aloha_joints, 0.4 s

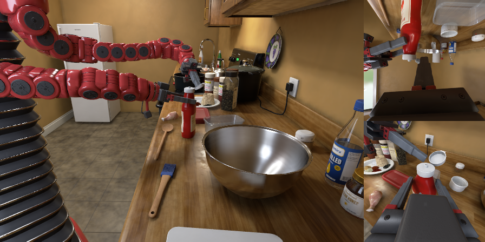R joints -37 24 -12 4 34 -6 -44, 513 560 152, 27 92 -29, 96 -28 0, 61. L joints 93 27 -12 4 62 -34 -81, 517 613 198, 78 -45 -43, 45 89 -12, 0. Torso joints 738. Camera 1067 -11 374, -67 65 -37, 70 72 0
[1.631, 0.476, -0.217, 0.062, 1.079, -0.589, -1.406, 0.00, -0.638, 0.413, -0.215, 0.063, 0.594, -0.110, -0.768, 0.76, 0.738]

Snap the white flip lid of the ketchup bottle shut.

[1.814, 0.407, -0.396, 0.127, 0.870, -0.537, -1.193, 0.00, -0.665, 0.408, -0.199, 0.072, 0.584, -0.117, -0.753, 0.70, 0.738]
